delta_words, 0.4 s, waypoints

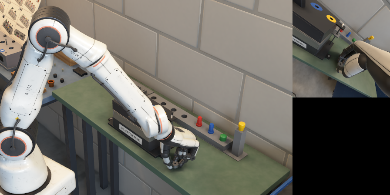R 122 1038 1182, 0 100 0, 74 0 67, 15, tips 22 49 176, 34 85 177, 8 85 177, -14 58 81, -31 59 73. Base. Camera 1059, 1 54 84, 100 -2 0

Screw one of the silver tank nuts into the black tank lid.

R right 1 up 46 away 2 close 15t499513496i498493498m500493498r499502498l500501499 B500500500
